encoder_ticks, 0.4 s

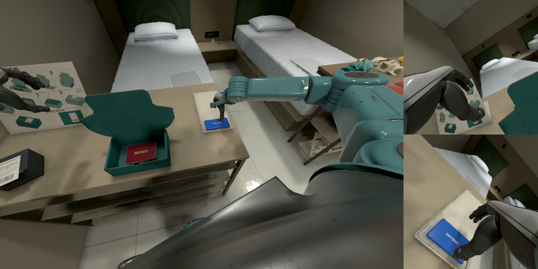R joints 75 63 -86 108 39 -64 74, 527 -328 97, 0 0 -100, 97 -26 0, 79, tips 15 0 125, 21 94 125, 4 94 125. L joints 52 40 -23 111 38 -67 35, 613 230 323, 46 -26 -85, -87 4 -49, 57, tips 15 -11 124, 21 -83 126, 4 -83 125. Torso joints 315. Base. Head -27 53. Camera 131 -33 562, 53 -27 -80, -45 -89 0
2897,2760,1073,3279,2494,1321,2888,79,15,0,125,21,94,125,4,94,125,2641,2506,1787,3311,2477,1288,2446,57,15,-11,124,21,-83,126,4,-83,125,315,0,0,2048,1742,2654

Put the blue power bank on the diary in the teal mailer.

2879,2739,1040,3243,2456,1356,2922,79,15,0,124,21,94,126,4,93,126,2641,2506,1787,3311,2477,1288,2446,57,15,-11,124,21,-83,126,4,-83,125,315,0,0,2048,1742,2654
